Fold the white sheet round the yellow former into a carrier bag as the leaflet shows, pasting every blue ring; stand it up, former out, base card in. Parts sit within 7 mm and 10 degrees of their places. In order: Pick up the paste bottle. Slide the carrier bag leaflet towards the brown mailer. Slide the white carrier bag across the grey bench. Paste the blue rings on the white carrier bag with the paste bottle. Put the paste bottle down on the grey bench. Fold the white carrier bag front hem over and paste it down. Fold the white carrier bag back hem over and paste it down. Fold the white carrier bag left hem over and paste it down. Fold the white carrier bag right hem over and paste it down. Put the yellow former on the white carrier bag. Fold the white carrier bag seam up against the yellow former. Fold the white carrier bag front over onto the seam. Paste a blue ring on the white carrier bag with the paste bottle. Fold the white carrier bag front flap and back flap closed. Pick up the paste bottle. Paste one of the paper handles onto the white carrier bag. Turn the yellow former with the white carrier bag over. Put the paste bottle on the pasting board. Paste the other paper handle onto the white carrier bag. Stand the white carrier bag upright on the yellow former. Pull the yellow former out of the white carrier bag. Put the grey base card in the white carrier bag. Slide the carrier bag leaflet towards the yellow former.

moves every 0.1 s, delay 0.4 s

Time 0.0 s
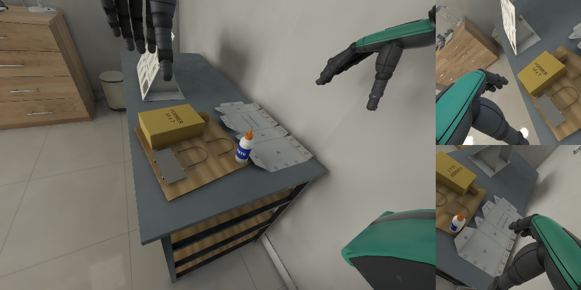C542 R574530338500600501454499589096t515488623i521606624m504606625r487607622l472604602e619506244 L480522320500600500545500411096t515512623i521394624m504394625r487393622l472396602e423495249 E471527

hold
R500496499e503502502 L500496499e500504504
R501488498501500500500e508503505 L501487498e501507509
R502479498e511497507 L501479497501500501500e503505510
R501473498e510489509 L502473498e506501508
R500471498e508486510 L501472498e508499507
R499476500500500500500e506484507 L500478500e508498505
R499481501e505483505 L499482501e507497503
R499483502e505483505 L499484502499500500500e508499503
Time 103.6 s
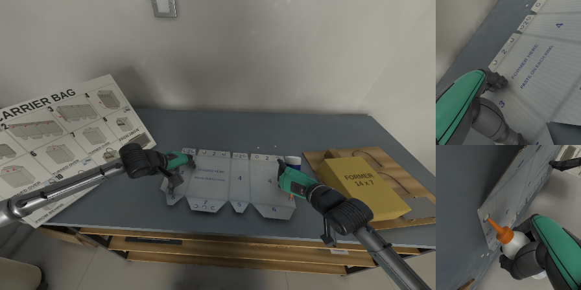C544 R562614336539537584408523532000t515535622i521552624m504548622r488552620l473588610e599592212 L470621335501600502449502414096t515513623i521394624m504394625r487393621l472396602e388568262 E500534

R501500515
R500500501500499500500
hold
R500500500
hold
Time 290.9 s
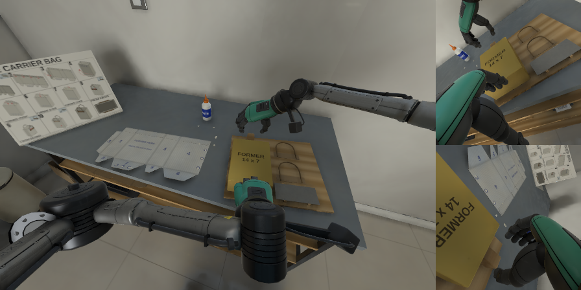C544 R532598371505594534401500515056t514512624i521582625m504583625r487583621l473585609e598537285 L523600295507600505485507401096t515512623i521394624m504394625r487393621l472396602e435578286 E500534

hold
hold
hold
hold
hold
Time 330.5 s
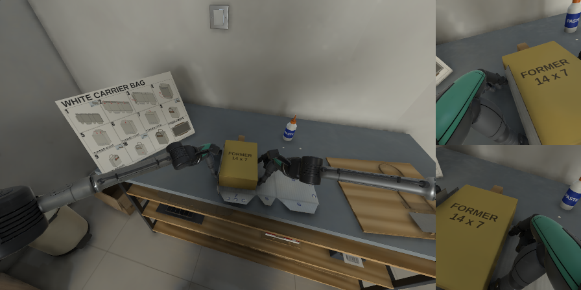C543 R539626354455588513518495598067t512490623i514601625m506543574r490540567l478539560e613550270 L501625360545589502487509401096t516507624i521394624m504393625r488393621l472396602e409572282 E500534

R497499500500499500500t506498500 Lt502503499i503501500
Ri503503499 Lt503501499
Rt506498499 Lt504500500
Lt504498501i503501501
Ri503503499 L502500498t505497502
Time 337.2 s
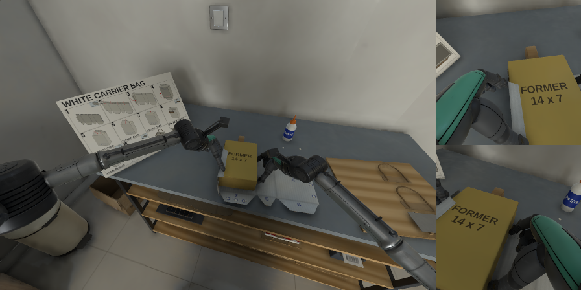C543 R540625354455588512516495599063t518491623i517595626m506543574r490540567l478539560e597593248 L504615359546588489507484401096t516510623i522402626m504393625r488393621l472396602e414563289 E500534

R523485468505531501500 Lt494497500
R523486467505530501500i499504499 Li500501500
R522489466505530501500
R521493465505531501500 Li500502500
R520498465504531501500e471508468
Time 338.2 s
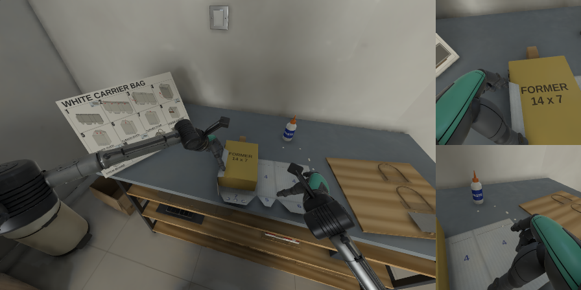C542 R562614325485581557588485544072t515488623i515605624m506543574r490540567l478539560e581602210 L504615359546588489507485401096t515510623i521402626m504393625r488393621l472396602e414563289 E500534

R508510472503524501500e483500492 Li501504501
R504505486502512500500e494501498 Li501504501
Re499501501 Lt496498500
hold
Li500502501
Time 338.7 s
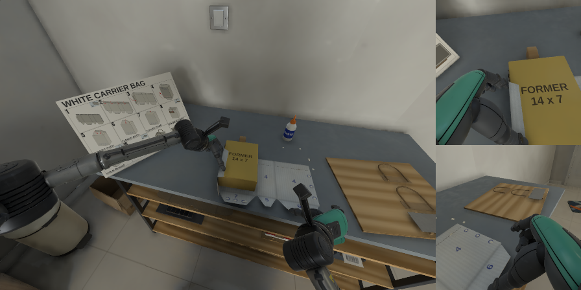C542 R571620305518575564598486489072t515488623i515605624m506543574r490540567l478539560e568603199 L504615359546588490507485401096t515510623i521403626m504393625r488393621l472396602e414563289 E500534

L499504499
Li501501500
R500501501 Li501500500
Li501499499
Li501498499
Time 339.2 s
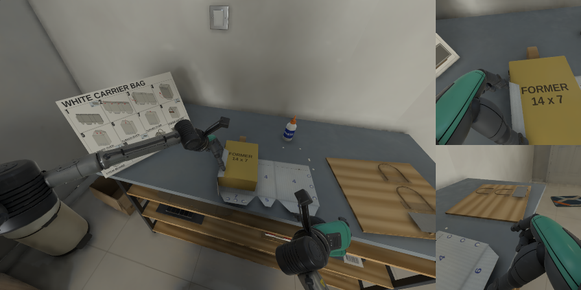C542 R572620304521574564598485486072t515488623i515605624m506543574r490540567l478539560e568603199 L504615359546588490507485401096t515510623i520404627m504393625r488393621l472396602e413563289 E500534

Lt496498499
Li501499500
Li500501501
Lt496497501
Lt497497501i501500500
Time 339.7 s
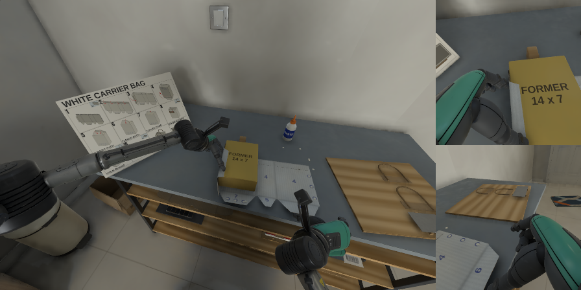C542 R572620305521574564598485486072t515488623i515605624m506543574r490540567l478539560e568603199 L504615359546588489506485401096t516510623i521402626m504393625r488393621l472396602e413563289 E500534

Lt496496501i501499499
Lt497496501i500498499
Li500498499
Lt497497500i500499500
Li500495499
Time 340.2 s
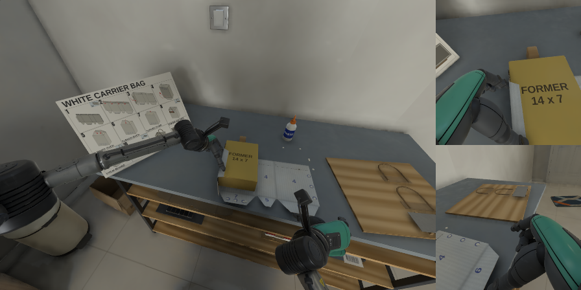C542 R572620305521574564598485486072t515488623i515605624m506543574r490540567l478539560e568603199 L504615359546588490506485401096t516510623i521402626m504393625r488393621l472396602e413563289 E500534

Lt497498500i500494499
hold
hold
hold
hold
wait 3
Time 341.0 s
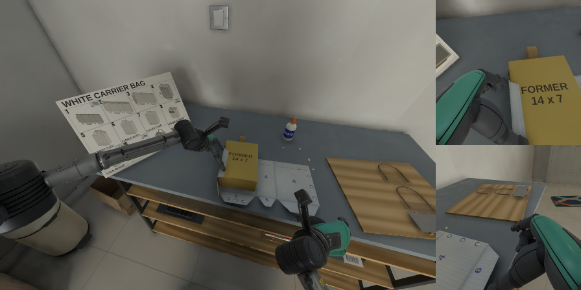C542 R572620305521574564598485486072t515488623i515605624m506543574r490540567l478539560e568603199 L504615359546588489506485401096t516510622i521395625m504393625r488393621l472396602e413563289 E500534

hold
R500511496501504504500e503499500
R499522493502507507500e506499501
R500522498501505505500e504500503
R501515505500502502500e501502506
R502507510
R502503512
R501500516
R500500519
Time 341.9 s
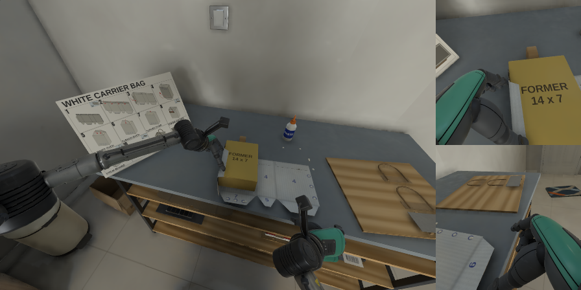C542 R572628304520574564597492479072t515488623i515605624m506543574r490540567l478539560e569603200 L504615359546588489506485401096t516510622i521395625m504393625r488393621l472396602e413563289 E500534

R500499520
R499499520e503506522
R498499520e506505523
R498499519e507503522
R500499516501500500500e504502517
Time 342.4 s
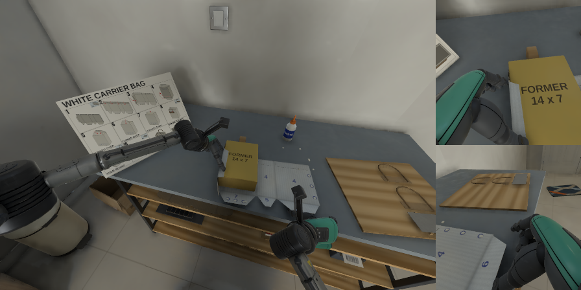C542 R572629314520574564597492479072t515488623i515605624m506543574r490540567l478539560e567606208 L504615359546588489506485401096t516510622i521395625m504393625r488393621l472396602e413563289 E500534

R501498513502500500500
R498497511503500499500
R494496509504500499500
R490497506504500499500t502500500 Li500498499
R488498504504500499500
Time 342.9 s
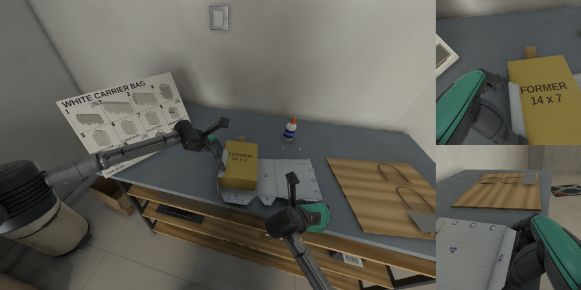C542 R572628322520573565597492478072t514488623i515605624m506543574r490540567l478539560e569608218 L504615359546588489506485401096t516510623i521395625m504393625r488393621l472396602e413563289 E500534

R491500502 Li501498499
R496500501501500500500 Li501497499
hold
Rt500500499 Li501496499
Rt500501499
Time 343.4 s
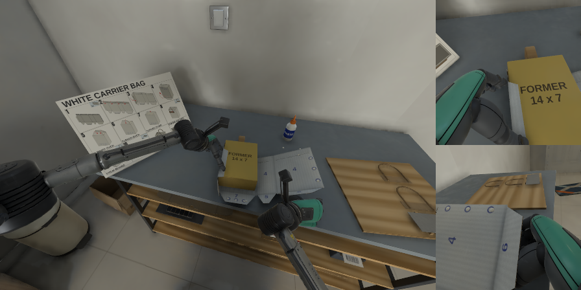C542 R568627324522569569597491478072t516488623i515605624m506543574r490540567l478539560e567608220 L504615359546588490506485401096t516510623i520396625m504393625r488393621l472396602e413563289 E500534

Rt500502500
Rt502503501 Li500501500
Rt503504502
Rt501503501
hold
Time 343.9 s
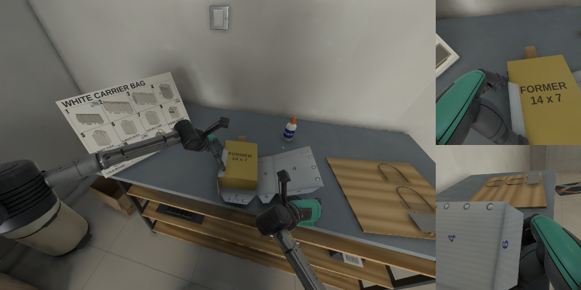C542 R567627325521568570597492478070t516489622i515605624m506543574r490540567l478539560e567608220 L504615359546588489506485401096t516510623i521393624m504393625r488393621l472396602e413563289 E500534

Rt499500499
Li500501501
Rt498499500
Rt499500500
hold
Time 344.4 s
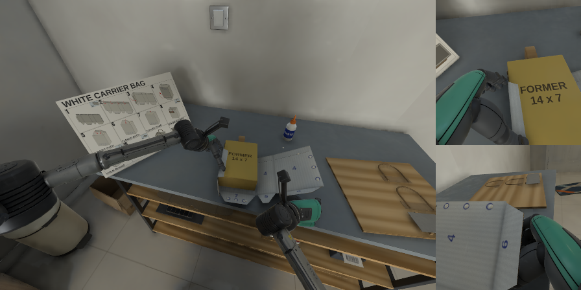C542 R567627325521568570597492478066t517493623i515605624m506543574r490540567l478539560e567608220 L504615359546588489506485401096t516510623i521394624m504393625r488393621l472396602e413563289 E500534

Rt500501500
Li500501500
R499499502500498498500
R494497509500491494500
R490493515499483489500
R489486519499478485500e527494507 Li500501500
R489481519500476482500e531492509 Li500503501
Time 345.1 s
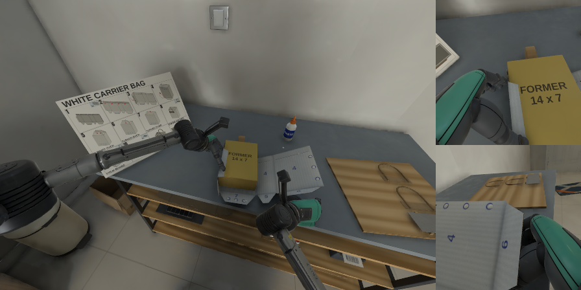C542 R567627325521568570597491478066t515493623i515605624m506543574r490540567l478539560e567608220 L504615359546588490506485401096t516510623i521395624m504393625r488393621l472396602e413563289 E500534

R487479519499476481500e531491509 Li500504501
R485479519499475480500t501499500 Li500504501
R483479519498475479500 Li500505501
R482480518498475479500 Li500505502
R480482517499475479500 Li500505502
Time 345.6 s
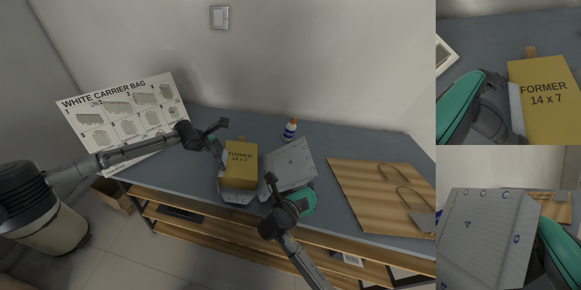C543 R561619334513565575592464516066t515493623i515605624m506543574r490540567l478539560e580605224 L504615359546588489506485401096t516510623i521396624m504393625r488393621l472396602e413563289 E500534

R478485516499475479500t500499500 Li500505501
R477488515498476478500t499496500e525483518
R477490513498476478500t499496500 Li501503500
R476493511498476478500 Li501503501
R476496509497477478500t500499500 L499503500500501500500i501504501
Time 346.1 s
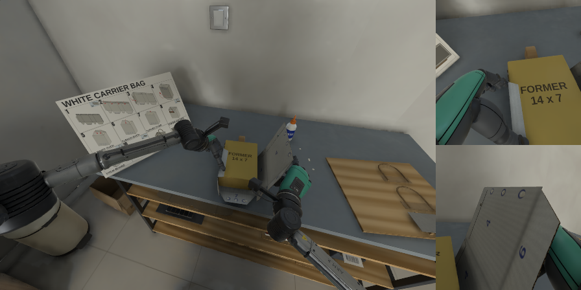C542 R551609344504564576555435552067t516492623i515605624m506543574r490540567l478539560e593599231 L504615359546588490506485401096t516510622i520401626m504393625r488393621l472396602e413563289 E500534

R478498507496477477500 L498501500495502497500i502504501
R480500504496477477500 L496499501492504495500i502503501
R482503501495478477500 L495499502494508493500i501503501
R484504499495479477500 L494500503498511493500i501502501
R486504498495481480500 L493503503505512493500t501502501i500501500
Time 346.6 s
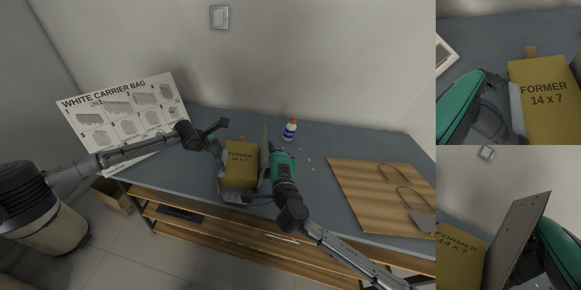C543 R538606349500568573499427568072t515488623i515605624m506543574r490540567l478539560e603590241 L503615359547587486505481402096t515509623i520403626m504393625r488393621l472396602e413563289 E500534

R488505498494483482500 L494506502510511493500t502503501
R489506498494484483500 L496508500513505492500t502503500i500498499e486509488
R491506498493485484500 L499508498513499492500i500493499e486509487
R493506498491487488500 L500506498509497493500i500492498
R494505499489487491500 L500502499504498494500i500492498
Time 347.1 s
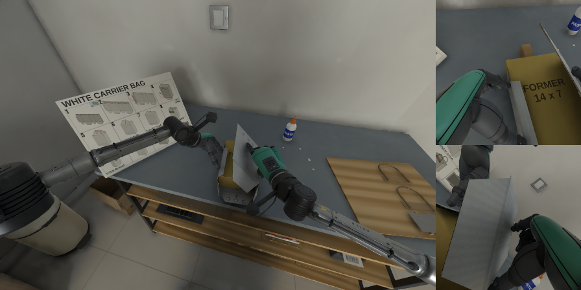C543 R531608349503573568452441565072t515488623i515605624m506543574r490540567l478539560e610579250 L501616360553581477487481403096t513510623i521405627m504393625r488393621l472396602e410565286 E500534

R495505498489486492500
R495504496491486492500
R495504495493486493500
R496503495494487493500
R497503495496487493500
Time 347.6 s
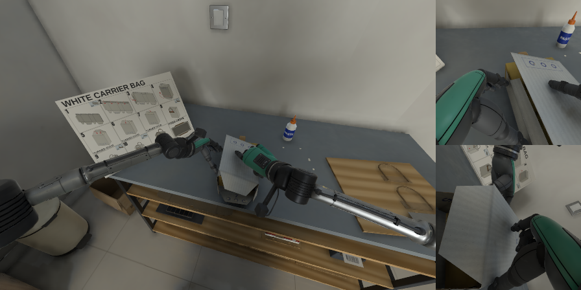C543 R527612348505582557425466556072t515488623i515605624m506543574r490540567l478539560e612568260 L501618360563577490486498401096t515512623i521395624m504393625r488393621l472396602e406568282 E500534

R497504494498488493500
R497504494499490494500
R498502496500492496500i501500500e500490506
R499501498500495498500e500493504
hold
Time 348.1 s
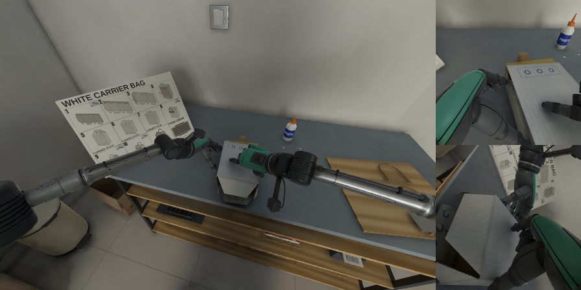C543 R525614345504587550409484537072t515488623i515606624m506543574r490540567l478539560e613560266 L501618360563577490486498401096t515512623i521394624m504393625r488393621l472396602e406568282 E500534

hold
hold
Ri502502500
hold
L500499499
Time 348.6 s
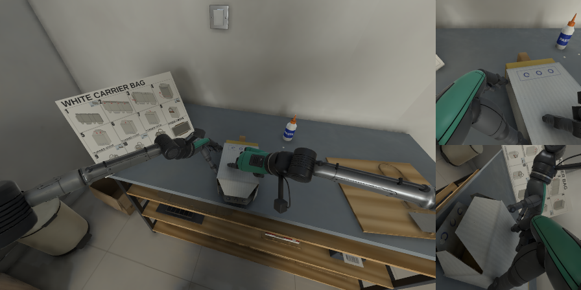C543 R524615344504587550406487530072t515487623i514605624m506543574r490540567l478539560e613557267 L501618360563577490486498401096t515512623i521394624m504393625r488393621l472396602e406568282 E500534

hold
hold
Lt501500500
hold
hold
Ri501499501
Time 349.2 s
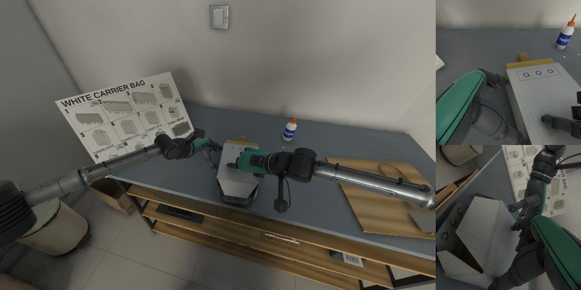C543 R524615344504587550406487530073t515488623i515607623m506543574r490540567l478539560e613558267 L501618360563577490486498401096t515512623i521394624m504393625r488393621l472396602e406568282 E500534

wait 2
L498493496
L496487492
L498485493501500504500
L502486497501500509500
L504485500502500512500
L506486500502500513500
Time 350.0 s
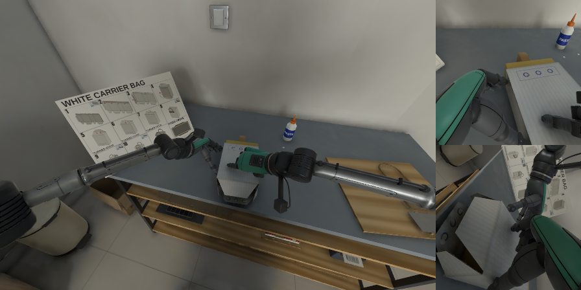C543 R524615344504587550406487530072t515487623i515605624m506543574r490540567l478539560e613557267 L500616359563577490486498401096t515512623i521394624m504393625r488393621l472396602e404567281 E500534

L512489498503500515500
Ri502500500 L517494496503500516500
L513500497505500512500
L506504499506500507500
Ri501501500 L501509499504500503500
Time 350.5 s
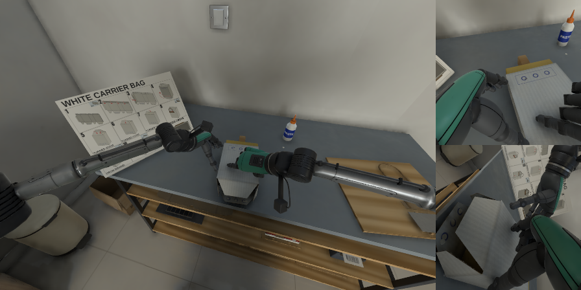C543 R524615344504587550406487530072t515487623i515605624m506543574r490540567l478539560e613558267 L501610357548587492487498401096t515512623i521394624m504393625r488393621l472396602e407563285 E500534

L501510499
L500507499
Ri501501500 L500505499500500500500t499500500
hold
hold
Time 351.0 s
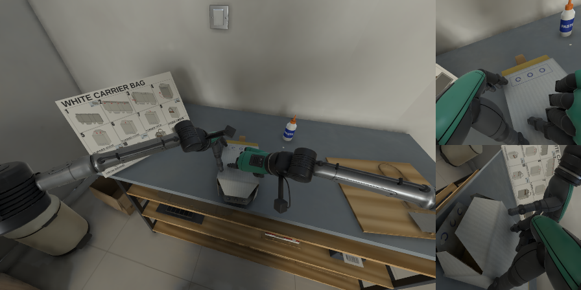C543 R524615344504587550406487530072t515487623i515605624m506543574r490540567l478539560e613558267 L505611357534594500487505401096t516513623i521394624m504393625r488393621l472396602e412564288 E500534

Rt500501501
Lt499499500
Lt498499500m500501500
Rt501502501
hold
Lm500501501
hold
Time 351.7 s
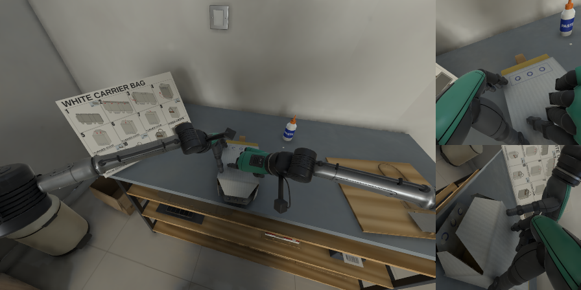C543 R524615344504587550406487530072t515487623i515606624m506543574r490540567l478539560e613558267 L505611357534594500487504401096t516513623i521394624m504393625r488393621l472396602e411564288 E500534

hold
hold
Lt498498500
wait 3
Lt498497500
Ri501499500 Lt499496500
Lt499495501
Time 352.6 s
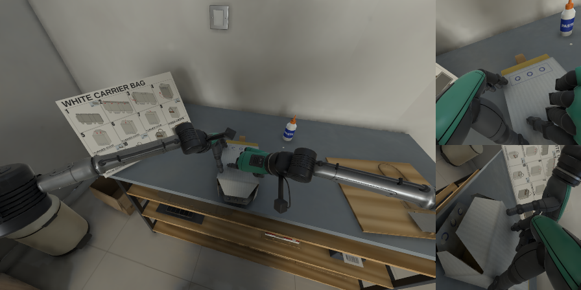C543 R524615344504587550405487530072t515488623i515606624m506543574r490540567l478539560e613558267 L505611357534594500488505401096t515513622i521394624m504393625r488393621l472396602e411564288 E500534

Lm500502500
Lt498495501
Ri501502500 Lm500503500
Rt501503501 Lm500503501
Ri501502499 Lt498495501
hold
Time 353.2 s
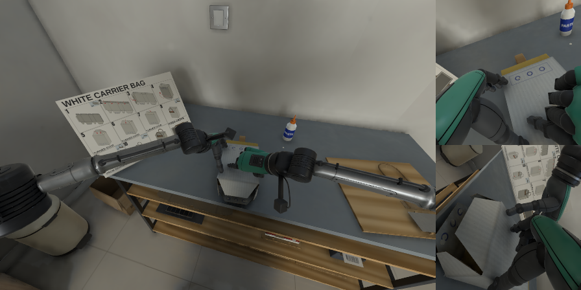C543 R524615344504587550405487530072t515487623i515604624m506543574r490540567l478539560e613558267 L505611357534594500487504401096t516513622i521394624m504393625r488393621l472396602e411564288 E500534

Lm500503501
hold
Lt498495501
R503497503500506503500
R510493508500518510500t501501501
R515490508500524516500
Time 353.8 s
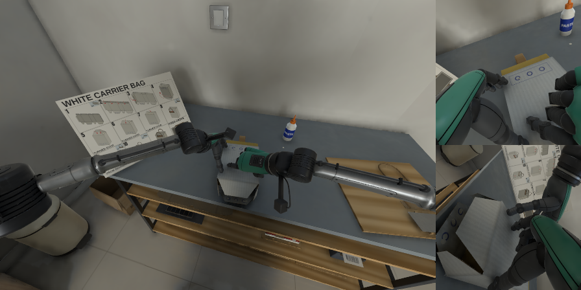C543 R524615344504587550405487530072t515488623i515607623m506543574r490540567l478539560e613558267 L505611357534594500487504401096t515512622i521394624m504393625r488393621l472396602e411564288 E500534

R515490504500523521500t499499500i499499501 Lt497495501
R515491500500521524500
R516493497500521526500
R517495496501521526500
R518497495501520525500t500499500 Lm499503500
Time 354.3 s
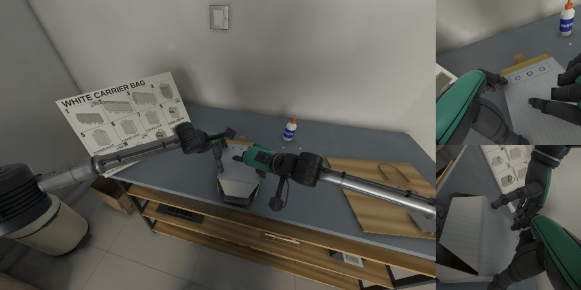C543 R529611346499587549423469555071t516489623i516606623m506543574r490540567l478539560e615562260 L505611356534594500487504401096t516512622i521394624m504393625r488393621l472396602e411564288 E500534

R518498494500520525500
R518500493500520525500e495521466 Lt496495500
R516504493500520525500e490525464 Lt496495501m500503501
R516507492500520525500e483531462
R516510491500521525500e475535459 Le499499500
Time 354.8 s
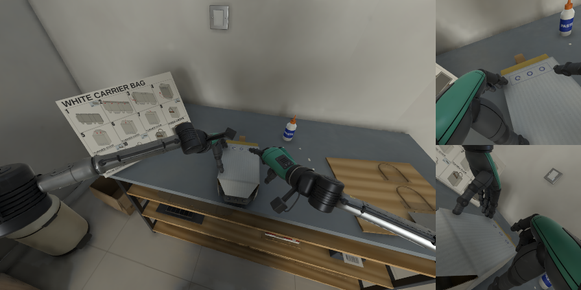C543 R538608343476581554474441576072t515488623i515605624m506543574r490540567l478539560e617571242 L505611356535594500487504401096t516512622i521394624m504394625r488393621l472396602e411564288 E500534

R515512491500521525500e468535458
R514513490500521525500e462533458
R513515488500521525500e457531458 Lm500501500
R512517486500521525500e452527460
R511518486500521525500e450522463
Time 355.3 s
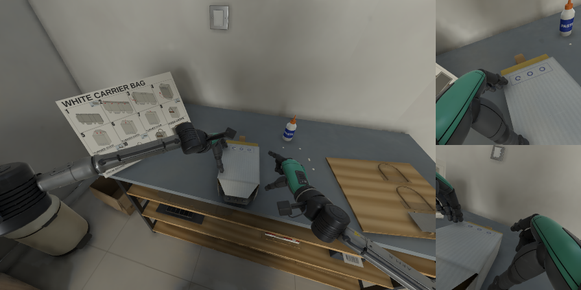C542 R545612339463566566530442575072t515488623i515605624m506543574r490540567l478539560e608587222 L505612357534594500488504401096t516512622i521394624m504395626r488393621l472396602e411563288 E500534

R503515490500516520500e457516475 Lm500501500
R491508497500508510500e471511492 Lt496496500
R484503504e483509504 Lm500500501
R484502508e488508509
R487502510e491507511 Lt496496501
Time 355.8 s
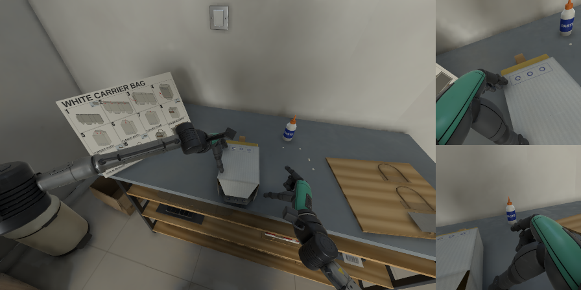C542 R550618332463551577571462559072t515488623i515605624m506543574r490540567l478539560e585599204 L505611357534594500488504401096t515511623i521394624m504395625r488393621l472396602e411563288 E500534

R490500512e494506512
R493501513e496506513
R496500514
R499500511 Lt497497500m501499499
R501500506
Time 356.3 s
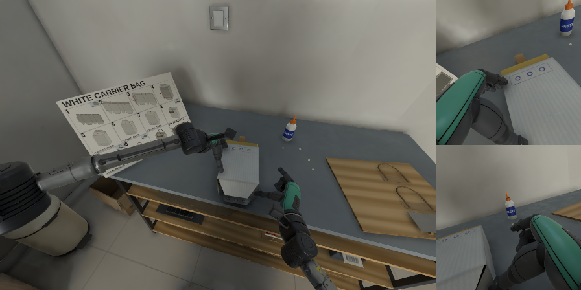C542 R542620337463550578573464558072t514487623i515605624m506543574r490540567l478539560e578603208 L505611357534594500488504401096t515511623i521394624m504395626r488393621l472396602e411563288 E500534

R501500503t502505502
Rt502506502 Lt497497500
R501500496t502507502
R503499488t502507502 Lt497498500
R506498480 Lt496498500
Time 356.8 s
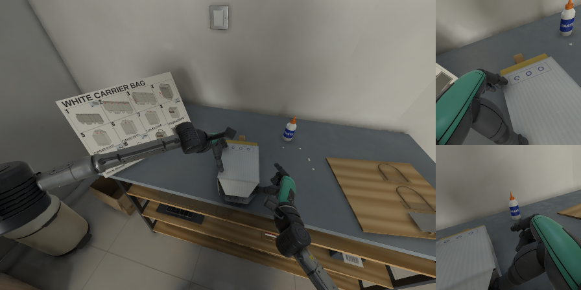C542 R541619340463550578573464558076t514484621i515605624m506543574r490540567l478539560e578604212 L505611357534594499487504401096t515510623i521394624m504393625r488393621l472396602e411563288 E500534

R510497476e509488476 Lm499501501
R509497480t499498500e509489481
Rt499497499e505494491
hold
hold
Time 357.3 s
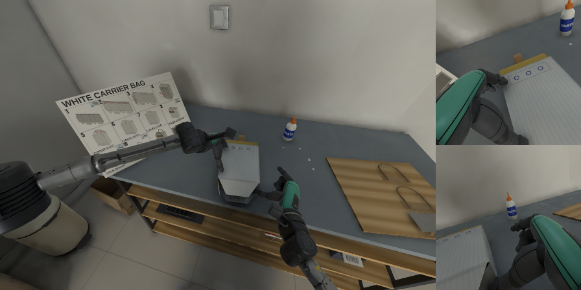C542 R544619332463550578573464558068t516491624i515605624m506543574r490540567l478539560e580601204 L505611357534594499487504401096t516509622i521394624m504393625r488393621l472396602e411563288 E500534

Rt500499500
R500500500
hold
Lt497498500
hold
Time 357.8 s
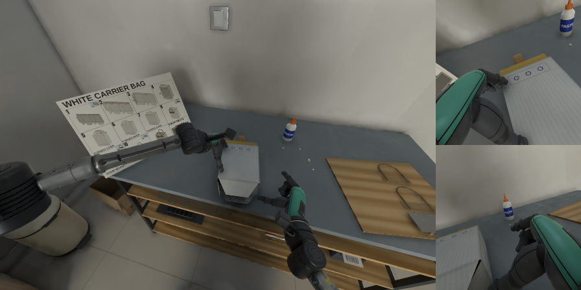C542 R545618330463550578573464558072t515488623i515605624m506543574r490540567l478539560e581600202 L505611357535594500487504401096t515509622i521394624m504393625r488393621l472396602e411563288 E500534

Rt500501500i500496501
R503498500498498500500t500506502i500489502
R507493498495495499500t500511501i500485501 Lm500502500
R509489497493493498500t500515501i500487500
R508488497492492498500i500489500
R504489498492492499500t500510500i500488500
R501489499492492499500t500512500i500488500 Lm500502501
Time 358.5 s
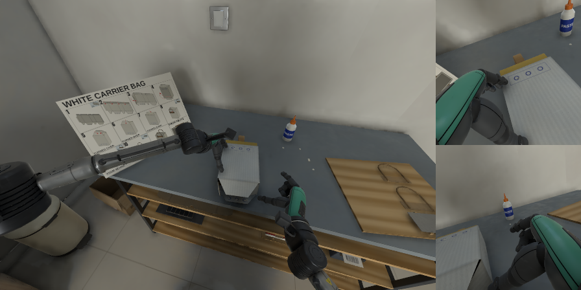C542 R546618330462552576572465560064t515491624i515597626m506543574r490540567l478539560e586598202 L505611357535594500487504401096t515509622i521394624m504393625r488393621l472396602e412563288 E500534

R498489501492492498500t500511500i500495500
R495490502491491498500t500510500i500496500 Lt498498500
R491491502492491498500t500501500i500495500r500500499l501500500
R489491503492492498500t500511498i501483497m500500498r500500497l501500498
R488491503492492498500t500502500i499500500m500500501r500500499l501500500
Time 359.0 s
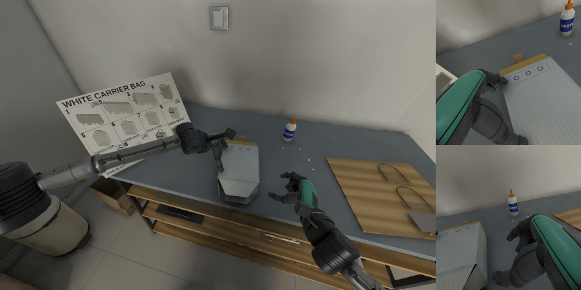C542 R548612328453563562561472574034t515511625i515577625m506543574r490540567l478539560e604587210 L505611357534594500487504401096t515510622i521394624m504393625r488393621l472396602e411563288 E500534

R488491504492492498500t500501500m500500501r500500501
R487492504491492499500i499508501
R487492504491492499500
R488493504492491498500 Lm499502500
R488495504492491498500
